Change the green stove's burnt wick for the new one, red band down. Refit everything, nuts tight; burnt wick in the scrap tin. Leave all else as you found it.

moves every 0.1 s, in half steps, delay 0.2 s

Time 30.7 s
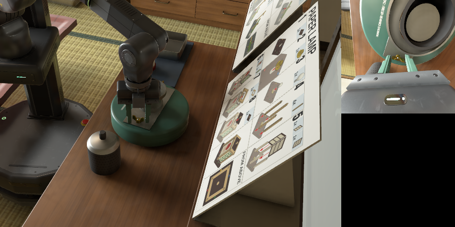C543 R484696453500600500599500489039e427598515

hold
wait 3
R499496502
hold
hold
hold
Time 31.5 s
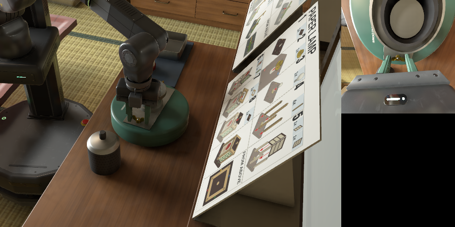C543 R484696453500600500598500482039e427598515

R499498502500500500485
hold
hold
R498498501
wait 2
R498498501498482499500
R498498501498440499500
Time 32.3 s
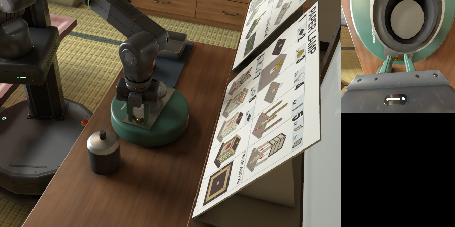C543 R483696453500600500598500482033e427598515

R498498501500406500500
R500498500500394500500
R500498500500392500500
R501498502500392500500
R501498502500392500500
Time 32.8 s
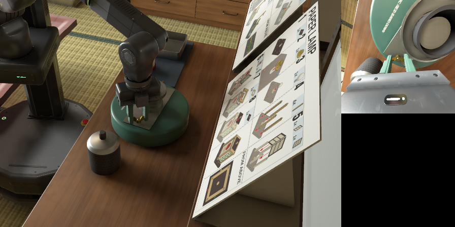C543 R483696453500600500587500550033e427598515

R501498502500390500500
R501498502500390500500
R501498502500392500500
R501498502500392500500
R501498502500390500500
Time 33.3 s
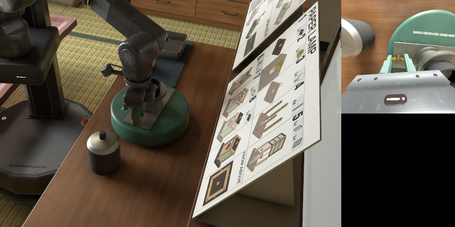C543 R483696453500600500502500600033e427598515

R501498504502390499500
R501498504502392499500
R501498504500392500500
R499498504500390500500
R499498504502408499510
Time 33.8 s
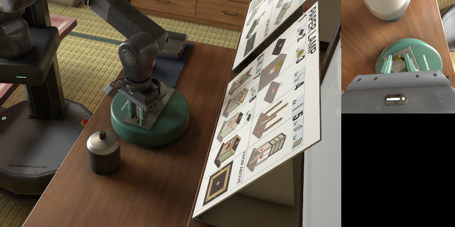C543 R483696452500600500416500554033e427598515

R499498504502450499506
hold
hold
hold
hold
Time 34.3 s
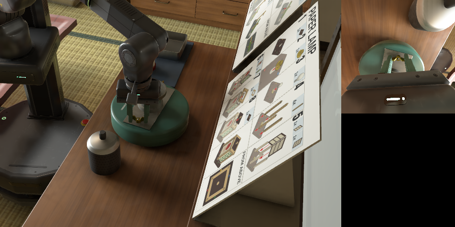C543 R483696453500600500400500504037e427598515

R499498502500518500500
R499500502500558500500
R499498502500594500500
R498498501500608500500
R498498501498608501500
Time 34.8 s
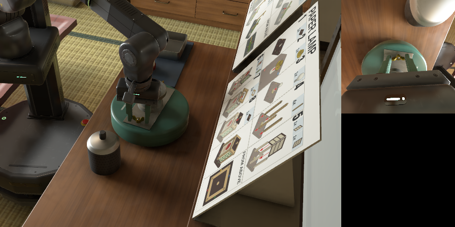C543 R484696453500600501405500533039e427598515

R499498502500608500500
R499498502500608500500
R498498501500608500500
R499498502500608500500
R499498502500610500500
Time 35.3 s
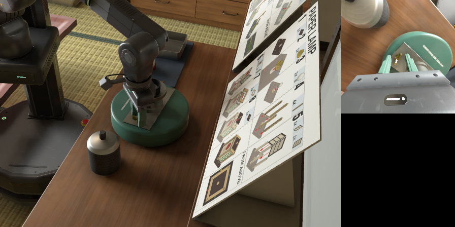C543 R484696453500600500479500598039e427598515

R498498501500610500500
R498498501500608500500
R498498501500608500500
R499498502500608500500
R499498502500608500500
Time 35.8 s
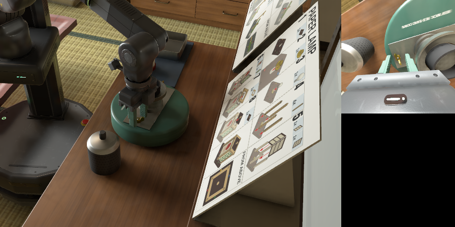C543 R484696453500600500572500569039e427598515

R499498502500610500500
R498498501500592500485
R498498501500550500500
hold
R499498502
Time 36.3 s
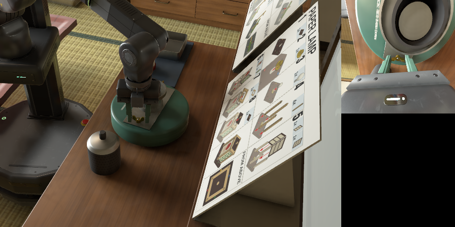C543 R484696453500600500599500484039e427598515

hold
hold
R499498502499482498500
R499498502499436498500
R499498502500396500500
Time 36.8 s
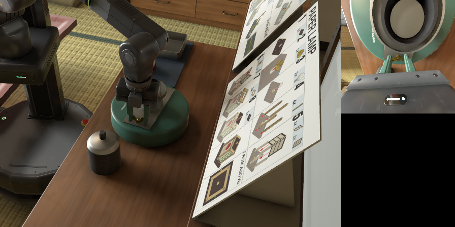C543 R483696453500600500599500484033e427598515

R499498502500382500500
R499498502500382500500
R499498502500382500500
R499498502500380500500
R499498502500380500500
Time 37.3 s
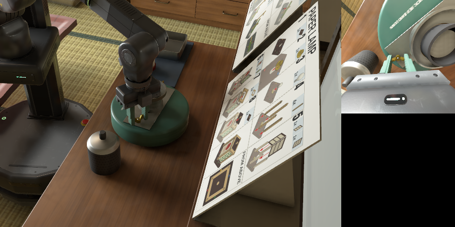C543 R483696453500600500569500572033e427598515

R499498502500380500500
R499498502500380500500
R499498502500382500500
R499498502500382500500
R499498502500380500500
